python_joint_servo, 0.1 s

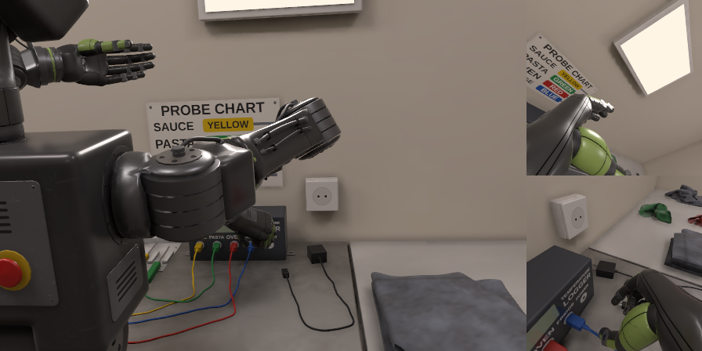R joints 99 31 -124 101 -129 86 -6, 564 -234 881, 51 6 -86, 12 -99 0, 22, tips 15 21 124, 15 73 125, 6 43 73, -10 41 63, -22 40 57. L joints 75 14 -32 134 42 -79 138, 365 -63 1338, 5 -99 9, -100 -4 9, 96, tips 15 12 123, 21 -106 124, 4 -106 125, -13 -107 122, -28 -104 102. Torso joints 399. Base. Camera -532 -387 1325, 96 11 -25, 10 -99 -5
right.servo_j([1.725, 0.541, -2.169, 1.760, -2.252, 1.497, -0.104])
right.gripper.move(0.022)
right.move_thumb(0.015, 0.021, 0.124)
right.move_index(0.015, 0.073, 0.125)
right.move_middle(0.006, 0.043, 0.073)
right.move_ring(-0.010, 0.041, 0.063)
right.move_little(-0.022, 0.040, 0.057)
left.servo_j([1.301, 0.252, -0.557, 2.333, 0.740, -1.382, 2.415])
left.gripper.move(0.096)
left.move_thumb(0.015, 0.012, 0.123)
left.move_index(0.021, -0.106, 0.124)
left.move_middle(0.004, -0.106, 0.125)
left.move_ring(-0.013, -0.107, 0.122)
left.move_little(-0.028, -0.104, 0.102)
torso.move(0.399)
base.move(0.000, 0.000, 0.000)

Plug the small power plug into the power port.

right.servo_j([1.748, 0.702, -2.232, 1.886, -2.381, 1.415, -0.151])
right.gripper.move(0.021)
right.move_thumb(0.015, 0.022, 0.125)
right.move_index(0.015, 0.072, 0.125)
right.move_middle(0.006, 0.044, 0.074)
right.move_ring(-0.010, 0.041, 0.064)
right.move_little(-0.022, 0.040, 0.058)
left.servo_j([1.300, 0.252, -0.558, 2.334, 0.740, -1.382, 2.415])
